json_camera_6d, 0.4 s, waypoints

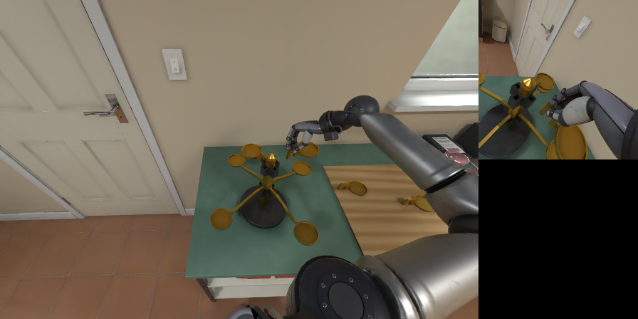R 165 -33 581, -25 76 61, -62 -61 50, 2, tips 15 32 104, 20 47 105, 4 46 105, -10 44 102. Base. Head -37 46. Camera 696, 0 -69 -72
{"arm": {"position": [0.165, -0.033, 0.581], "rotation": [-0.746, 0.248, -0.618, -0.617, -0.607, 0.502], "gripper": 0.002, "thumb": [0.015, 0.032, 0.104], "index": [0.020, 0.047, 0.105], "middle": [0.004, 0.046, 0.105], "ring": [-0.010, 0.044, 0.102]}, "base": [0.000, 0.000, 0.000], "head": [-0.641, 0.802]}

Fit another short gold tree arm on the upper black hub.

{"arm": {"position": [0.145, -0.043, 0.575], "rotation": [-0.742, 0.253, -0.621, -0.621, -0.608, 0.494], "gripper": 0.000, "thumb": [0.014, 0.059, 0.090], "index": [0.016, 0.031, 0.097], "middle": [0.004, 0.037, 0.101], "ring": [-0.010, 0.040, 0.100]}, "base": [0.000, 0.000, 0.000], "head": [-0.628, 0.799]}
